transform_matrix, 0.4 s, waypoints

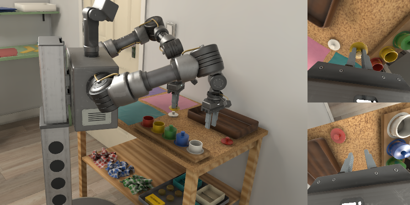R 551 -205 92, 0 0 -100, -91 -41 0, 34. L 455 -1 112, 0 0 -100, -69 -73 0, 17. Base. Camera -124 -1337 687, 31 88 -36, 95 -31 6
right matrix: 0.406 -0.914 -0.003 0.551 -0.914 -0.406 0.004 -0.205 -0.005 0.001 -1.000 0.092; gripper: 0.034
left matrix: 0.727 -0.687 0.001 0.455 -0.687 -0.727 0.003 -0.001 -0.002 -0.003 -1.000 0.112; gripper: 0.017
base: 0.000 0.000 0.000

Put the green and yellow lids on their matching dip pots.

right matrix: 0.406 -0.914 0.002 0.608 -0.914 -0.406 0.003 -0.220 -0.002 -0.003 -1.000 0.085
left matrix: 0.562 -0.827 -0.003 0.381 -0.827 -0.562 -0.001 -0.062 -0.001 0.003 -1.000 0.112; gripper: 0.014
